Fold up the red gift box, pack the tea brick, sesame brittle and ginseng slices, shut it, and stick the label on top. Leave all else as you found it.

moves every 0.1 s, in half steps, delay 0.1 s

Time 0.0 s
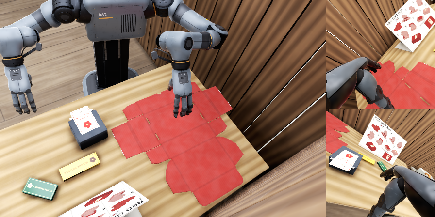C557 R406724389500600501528501404096t517487622i529606624m506607625r482607621e359733468 L540706387500600500473500596096t517513622i529394623m506393625r482393621e586700473

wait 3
Re500496506 Le501494504
R500502500e502492512 L500502500e504490505
Re503488514 Le504490505
Re501486516 Le504488505
Re501484516 Le504486507
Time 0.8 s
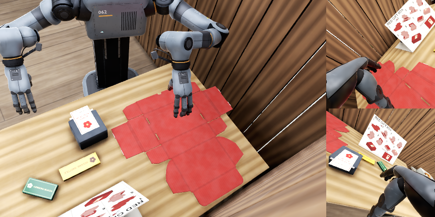C557 R406724389500600501528501404096t517487622i529606624m506607625r482607621e359731471 L540706386500600500473500596096t517513622i529394623m506393625r482393621e587697474

Re503482520 Le505482509
Re503480522 Le505480509
Re503476522 Le505480509
Re503476522 Le503480509
Re503474522 Le503478509
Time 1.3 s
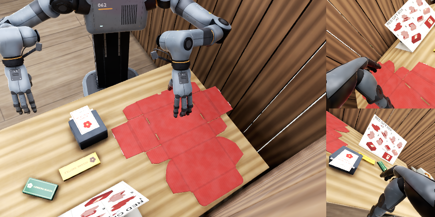C557 R406724389500600501528501404096t517487622i529606623m506607625r482607621e360726475 L540706387500600500473500596096t517513622i529394623m506393625r482393621e588693475

Re505474521 Le503478509
Re505472521 Le503478509
Re505472521 Le503476509
Re505470521 Le503476509
Re505470521 Le501476508
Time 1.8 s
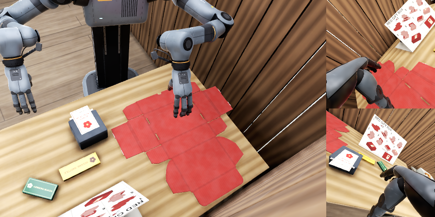C557 R407724389501600501528501404096t517487622i529606623m506607625r482607621e361719481 L540706387500600500473500596096t517513622i529394623m506393625r482393621e589687478

R498500501e505468521 L500500500e501476508
Re505468520 Le501476508
Re504468518 Le501476508
Re505470515 Le501476508
Re507472514 L500500500e500478506
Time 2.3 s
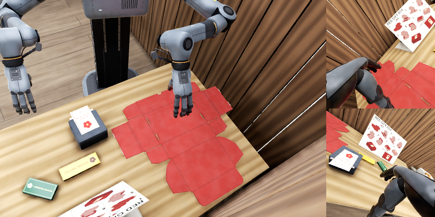C557 R406724389501600501528501404096t517487622i529606623m506607625r482607621e362710486 L540706386500600500473500596096t517513622i529394623m506393625r482393621e589680480

Re506476511 L500498500e500482506
R500498500e503482508 Le499488504
Re502488506 Le499492503
hold
hold
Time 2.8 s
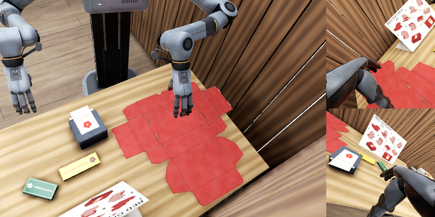C557 R406724389501600501528501404096t517487622i529606623m506607625r482607621e363705489 L540706387500600500473500596096t517513622i529394623m506393625r482393621e589676481

hold
hold
B500500499
B500500492
L500498500 B500500479
R498500501 L497498499 B500500464
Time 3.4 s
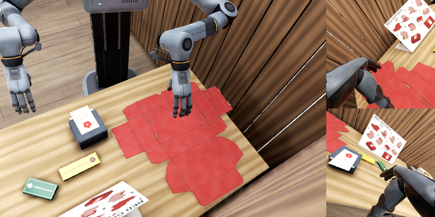C557 R404724391500600501526501403096t517487622i529606623m506607625r482607621e363705492 L537706385499600500475500597096t517513622i529394623m506393625r482393621e588676479

B500500451
R494500502 B500500440
R496500501 L496498499 B500500433
B500500427
B500500425
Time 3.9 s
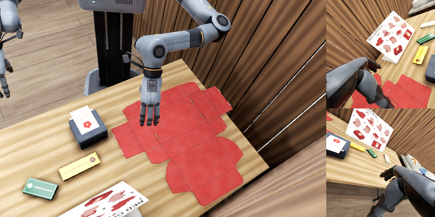C557 R379724406501600501507501400096t517487622i529606623m506607625r482607621e359705510 L509706374500600500494500600096t517513622i529394623m506393625r482393621e579676459

B500500424
B500500426
B500500431
B500500439
L503500501 B500500449
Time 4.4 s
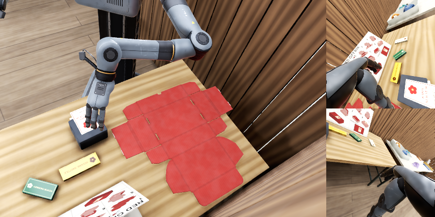C557 R349724437501600500477500403096t517487622i529606623m506607625r482607621e361705545 L464706369500600501523500597096t517513622i529394623m506393625r482393621e553676428

B500500461
B500500474
L504500499 B500500488
R503498497 L506500498 B507500498
B521500502
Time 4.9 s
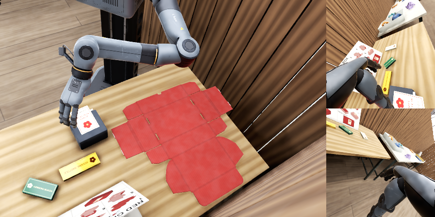C557 R342724447501600500469500405096t517487622i529606623m506607625r482607621e363705553 L451706370500600500531500595096t517513622i529394623m506393625r482393621e545676420

B536500501
B548500501
B552500500
B549500500
B540500500
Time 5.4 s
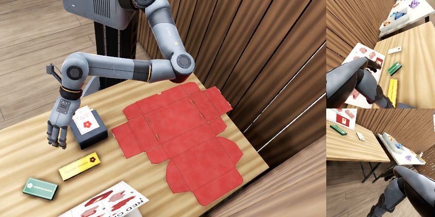C557 R336724425501600500469501405096t517487622i529606623m506607625r482607621e357705536 L445707348500600501531499595096t517513622i529394623m506393625r482393621e540676403

B525500500
B509500502
B500500507
B498500517
B500500529
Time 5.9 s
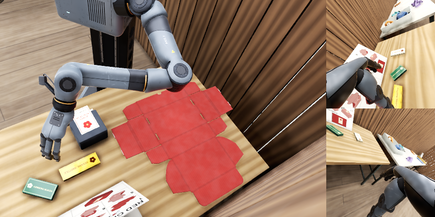C557 R334724416501600500471500404096t517487622i529606623m506607625r482607621e353705524 L444706341500600500530500595096t517513622i529394623m506393625r482393621e537676393

R502502493 L502504495 B500500540
B500500549
B500500557
L504496505 B500500563
B500500569
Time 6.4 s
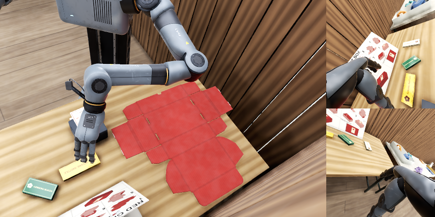C557 R349724396501600500487501401096t517487622i529606623m506607625r482607621e350705507 L471706340500600501513500599096t517513622i529394623m506393625r482393621e551676406

R501500497 B500500575
B500500579
B500500582
B500500583
B500500582
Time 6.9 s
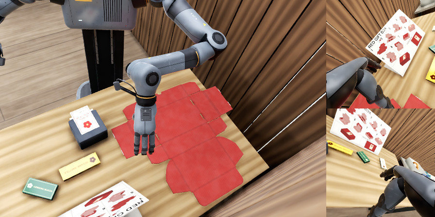C557 R381724368501600501516501401096t517487622i529606623m506607625r482607621e350705476 L513706349500600500485499599096t517513622i529394623m506393625r482393621e572676434

B500500580
L500500500 B500500577
B500500572
B500500565
B500500559
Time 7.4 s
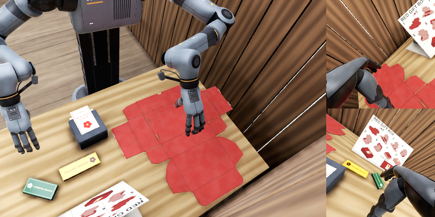C557 R420724351500600501543501410096t517487622i529606623m506607625r482607621e359705445 L552706370499600500458500591096t517513622i529394623m506393625r482393621e584676469

B500500551
R498500501 L497500499 B500500542
B500500532
R496500501 L497498499 B500500522
L497498499 B500500511
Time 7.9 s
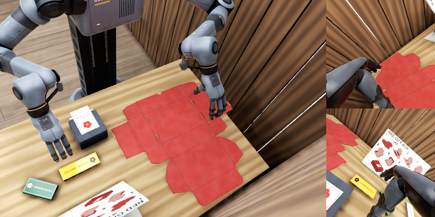C557 R443724347500600501557501418096t517487622i529606623m506607625r482607621e370705428 L570706387499600500444500583096t517513622i529394623m506393625r482393621e586676492

L497498497
R497500499 L497500499
hold
hold
hold
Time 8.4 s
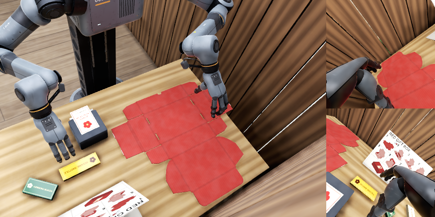C557 R444724346500600501558500418096t517487622i529606623m506607625r482607621e371705427 L571706388500600500443500582096t517513622i529394623m506393625r482393621e586676494

hold
Le487536494
Le473572488
L500502500e463582483
L500500500e457580479
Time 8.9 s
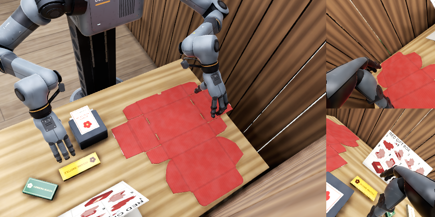C557 R444724346500600501558500418096t517487622i529606623m506607625r482607621e371705427 L571706388499600500443500582096t517513622i529394623m506393625r482393621e584683492

Le449576475
L500500500e442574473
Le437566471
Le434560468
Le430552467
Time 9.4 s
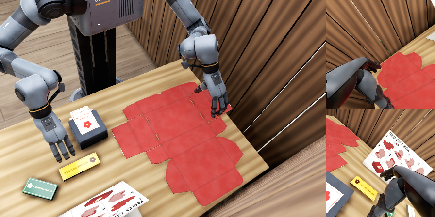C557 R444724346500600501558500418096t517487622i529606623m506607625r482607621e371705427 L571706388499600500443500582096t517513622i529394623m506393625r482393621e566707484

Le427546466
Le424538464
L500500500e435528469
Le464514483
hold
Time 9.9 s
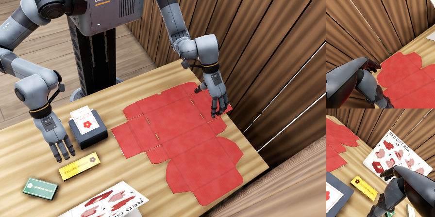C557 R444724346500600501558500418096t517487622i529606623m506607625r482607621e371705427 L571706388499600500443499582096t517513622i529394623m506393625r482393621e549715476

L501500502
hold
hold
Lm500502500
Lm500519499r501511501
Lm500544486r504542495
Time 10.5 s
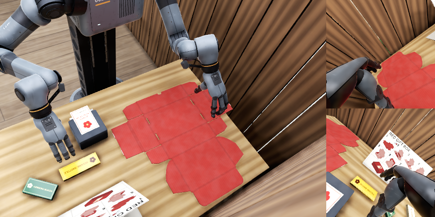C557 R444724346500600501558500418096t517487622i529606623m506607625r482607621e371705427 L571706388500600500443500582096t517513622i529394623m506395625r482393621e549715476

Li500501500m500555464r505563468
Lm500541458r504551450
Lm500518469r501523457
Lr500504479
Lm500502494r500501493
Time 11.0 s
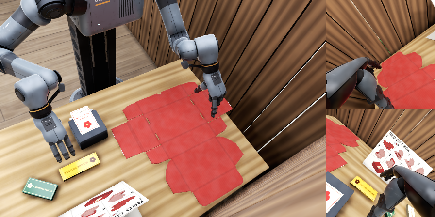C557 R444724346500600501558500418096t517487622i529606623m506607625r482607621e371705427 L571706388500600500443500582071t517513622i529395624m506456579r487460572e549715476

Lm500500496r500499495
Rm500498500 Lr500499496
Rm500481499r501490501
Rm500456486r504458495
Ri500499500m500445464r505437468
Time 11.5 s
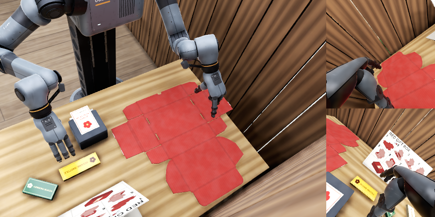C557 R444724346500600501558500418096t517487622i529606623m506594624r483600622e371705427 L571706388500600500443500582071t517513622i529395624m506456575r487460567e549715476

Rm500459458r504449449
Rm500482469r501477454
hold
Rm500498494
Rm500500496r500500498 Li500501501
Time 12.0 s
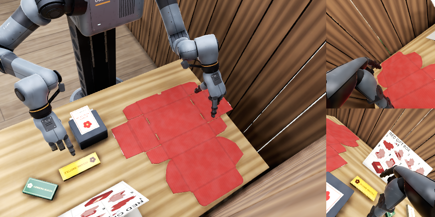C557 R444724346500600501558500418071t517487622i529605624m506544579r487540568e371705427 L571706388500600500443500582071t517513622i529395624m506456575r487460567e549715476

R523504511500490500500 L491510510498502501500t500494502i499511502
R560512528500474500500 L476526523497506503500t500489502i499517500e495522540
R586518541500464500500 L467538532495508504500t500488501e489530554
R593518544500462500500 L464540536493508504500t500489499i499510492e481532557
R593518542499462498500 L461542534493510504500t500490494i500510486
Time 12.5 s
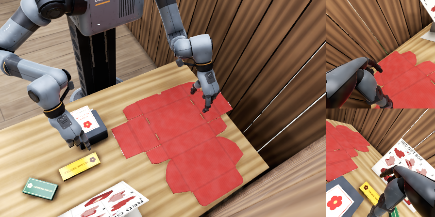C557 R457727353500600501572501431071t517487622i529605624m506544575r487540567e372705424 L566712393498600497446501584050t517501624i527412624m506456575r487460567e548719483

R590518541499462498500 L463540534495510504500t500488487i500509487
R588520542499462498500 L463540534496508506500t500489485i500503493
R591520543499462498500 L463540534494508506500t500494495i500501500m500500499
R593520542501464497500 L463540534493510504500t500494502i499508497m500500497r500500498
R593518542501462497500 L464540536495510504500t500501500i500501500m500501500r500500501
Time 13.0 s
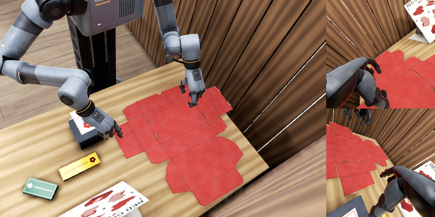C557 R484732365500600500593500464071t517487622i529605624m506544575r487540567e383707410 L554724403493599491454505589029t517485612i527424610m506456574r487460566e539728502

R590518541499462498500 L463542534496510506500t500496497i500503499m500500499r500500499
R590520541499462498500e566518465 L463542534496508506500t500501495i500496500m500500501r500500501
R592524540501462497500 L463540534493508504500
R591528539501462497500 L463540534493510504500m500500501
R590530535499462498500 L463542534495510504500
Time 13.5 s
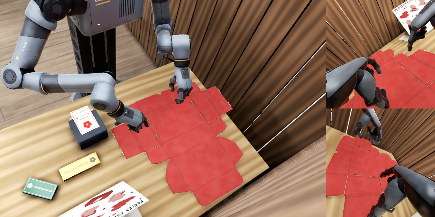C557 R508738377501600501600499499071t517487622i529605624m506544575r487540567e401710400 L544735412488598486462508592028t517485608i527423609m506456574r487460567e530730520

R589534533499462498500 L463540534495508504500
R589536531499464498500 L463540534493508504500
R589538531499464498500 L463540534494510506500
R577550529499468498500 L463542534494510506500
R555568519501478497500 L463542534495510504500
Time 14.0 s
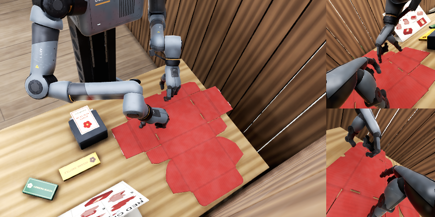C557 R531749385501600500595499532071t517487622i529605624m506544575r487540567e422711394 L534746421483597482469512594029t517485608i527423609m506456575r487460567e522727537

R529558511501488497500 L463542534495508504500
R510528503 L464542531493508504500
L472548524495508504500
L486556515
L496546506
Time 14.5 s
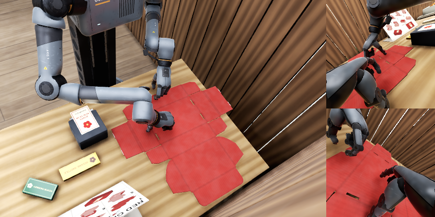C557 R535757387502600501593498537071t517487622i529605624m506544575r487540567e426712395 L526758427479595479475516596029t517485608i527423609m506456575r487460567e518722549

L498524501
hold
hold
hold
R500508500
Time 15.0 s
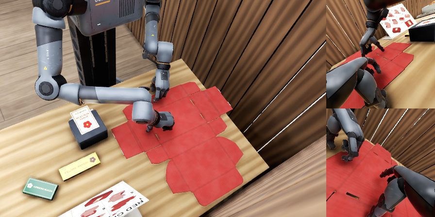C557 R535757387502600501593498537071t517487622i529605624m506544575r487540567e426712395 L526761428479595479475515596029t517485608i527423609m506456575r487460567e517722549

R501522497
R501532497
R500534500
R498534501
R496538499
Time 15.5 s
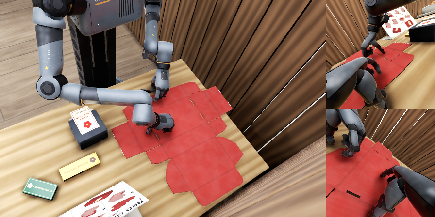C557 R536761387502600500593498537073t517485621i529605624m506544575r487540567e427713396 L526761428479595479475516595029t517485608i527423609m506456575r487460567e517722549

R496540499t500504501i500501500
hold
Rt501505502
R493540498t501506502i500502499
hold
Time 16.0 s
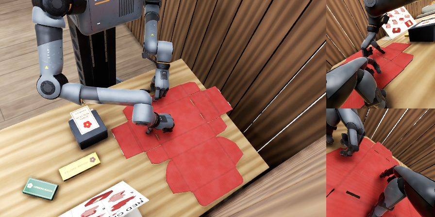C557 R536761387503600500593497537074t516484620i529604624m506544575r487540567e428713396 L525761428479595479475516595029t517485608i527423609m506456575r487460567e517722549

R493542498t501507503
Rt501508503 L503504497
L503508497
Rt501509503i500499500 L502514495
R496540499t501509503i500497501 L502514495
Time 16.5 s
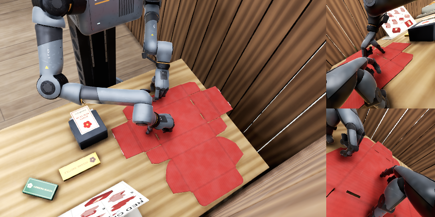C557 R536761387502600500593498537074t517484621i529606623m506544575r487540567e428713396 L525762428479595479475516595029t517485608i527423609m506456575r487460567e517722549

Rt501510503i499496501 L502512495
Ri499494502 L502514495
Rt501511503i499493502 L502514495
Ri499491503 L503502497
Rt502512504i499490503 L504502494
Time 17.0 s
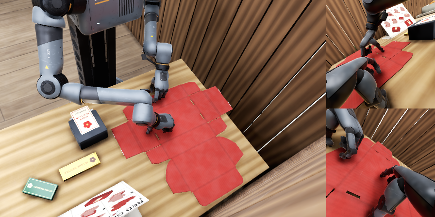C557 R536761387502600500593498537074t516484621i529605623m506544575r487540567e428713396 L525764428479596479475516595028t517484608i527423609m506456575r487460567e517722549

Rt502513504i499488503
R493540498t502514505i499488503
Rt502515505i499487503
hold
Rt502516505i499486503 L504504494
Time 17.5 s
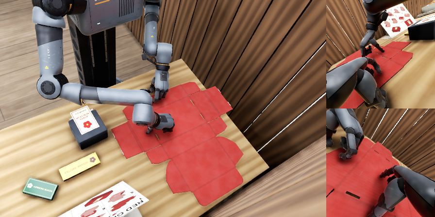C557 R536761387503600500593497537073t517484621i529604624m506544575r487540567e428713396 L525764428479595479475516595029t517485608i527423609m506456575r487460567e517722549

Rt502517505 L508504487
L514504478
Rt502517505 L512504479
Rt503518505 L508504487
Lt499500500
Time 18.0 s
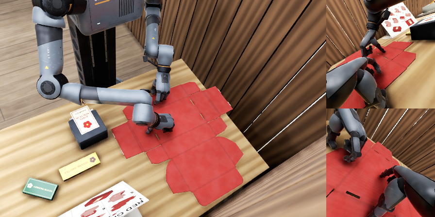C557 R536761387503600500593497537073t517484621i529604624m506544575r487540567e428713396 L527764425479595479475516596029t518485608i527423609m506456575r487460567e519723546

Rt503519505 L504504494
hold
Rt503520505
hold
Rt503521505 L506504492
L506502487501498502500
Rt503521505
Rt503522505 L507502489498500501500t499499500
